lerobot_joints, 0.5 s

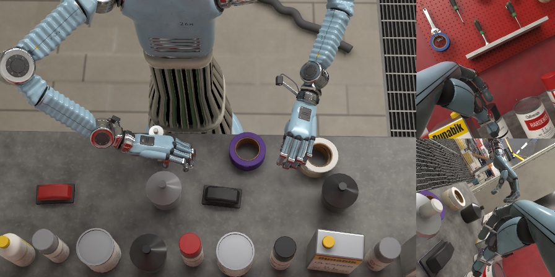R joints 82 61 -109 112 -151 -12 -158, 423 9 219, 34 20 -92, -10 98 18, 46, tips 16 58 127, 25 120 127, 7 121 128, -11 121 122, -28 123 106. L joints -35 72 6 125 -51 -6 127, 411 321 267, 43 -29 -86, -87 10 -47, 42, tips 16 -60 128, 25 -119 127, 6 -119 128, -11 -120 122, -28 -122 106. Torso joints 623. Camera 1024 172 1937, -37 -4 -93, -3 100 -3
{"right_j1.pos": 82.0, "right_j2.pos": 60.7, "right_j3.pos": -109.2, "right_j4.pos": 111.7, "right_j5.pos": -151.3, "right_j6.pos": -12.2, "right_j7.pos": -157.8, "right_grip.pos": 42, "right_thumb_x.pos": 15.7, "right_thumb_y.pos": 58.1, "right_thumb_z.pos": 127.4, "right_index_x.pos": 25.0, "right_index_y.pos": 120.1, "right_index_z.pos": 127.5, "right_middle_x.pos": 6.9, "right_middle_y.pos": 120.6, "right_middle_z.pos": 127.6, "right_ring_x.pos": -11.2, "right_ring_y.pos": 121.1, "right_ring_z.pos": 122.5, "right_little_x.pos": -28.0, "right_little_y.pos": 123.2, "right_little_z.pos": 106.2, "left_j1.pos": -34.9, "left_j2.pos": 71.7, "left_j3.pos": 5.7, "left_j4.pos": 124.9, "left_j5.pos": -51.0, "left_j6.pos": -6.0, "left_j7.pos": 127.4, "left_grip.pos": 39, "left_thumb_x.pos": 16.1, "left_thumb_y.pos": -59.8, "left_thumb_z.pos": 127.7, "left_index_x.pos": 24.9, "left_index_y.pos": -118.6, "left_index_z.pos": 127.2, "left_middle_x.pos": 6.4, "left_middle_y.pos": -118.8, "left_middle_z.pos": 127.7, "left_ring_x.pos": -11.3, "left_ring_y.pos": -119.7, "left_ring_z.pos": 122.4, "left_little_x.pos": -27.6, "left_little_y.pos": -122.5, "left_little_z.pos": 105.8, "t1.pos": 622.6}

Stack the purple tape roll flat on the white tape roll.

{"right_j1.pos": 87.0, "right_j2.pos": 67.8, "right_j3.pos": -123.1, "right_j4.pos": 98.8, "right_j5.pos": -156.2, "right_j6.pos": -34.8, "right_j7.pos": -155.4, "right_grip.pos": 43, "right_thumb_x.pos": 15.8, "right_thumb_y.pos": 57.7, "right_thumb_z.pos": 128.2, "right_index_x.pos": 25.0, "right_index_y.pos": 120.3, "right_index_z.pos": 127.5, "right_middle_x.pos": 6.9, "right_middle_y.pos": 120.8, "right_middle_z.pos": 127.7, "right_ring_x.pos": -11.2, "right_ring_y.pos": 121.3, "right_ring_z.pos": 122.5, "right_little_x.pos": -28.0, "right_little_y.pos": 123.4, "right_little_z.pos": 106.1, "left_j1.pos": -35.5, "left_j2.pos": 53.5, "left_j3.pos": 8.8, "left_j4.pos": 119.7, "left_j5.pos": -62.9, "left_j6.pos": 22.0, "left_j7.pos": 109.9, "left_grip.pos": 40, "left_thumb_x.pos": 16.2, "left_thumb_y.pos": -59.5, "left_thumb_z.pos": 127.7, "left_index_x.pos": 24.8, "left_index_y.pos": -118.9, "left_index_z.pos": 127.4, "left_middle_x.pos": 6.4, "left_middle_y.pos": -119.0, "left_middle_z.pos": 127.7, "left_ring_x.pos": -11.3, "left_ring_y.pos": -119.7, "left_ring_z.pos": 122.4, "left_little_x.pos": -27.5, "left_little_y.pos": -122.3, "left_little_z.pos": 105.8, "t1.pos": 622.5}
